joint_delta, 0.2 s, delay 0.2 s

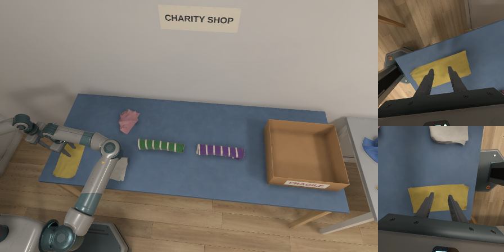R joints 97 18 -84 102 97 -92 5, 559 8 945, 2 7 -100, -98 18 -1, 46. L joints 101 38 -91 103 103 -86 -35, 595 145 943, 0 -14 -99, 98 -18 3, 46. Torso joints 594. Base. Camera 3 -807 2245, 53 7 -85, 10 -99 -2

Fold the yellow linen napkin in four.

R486506507462505516347503 L510487489532500506656503
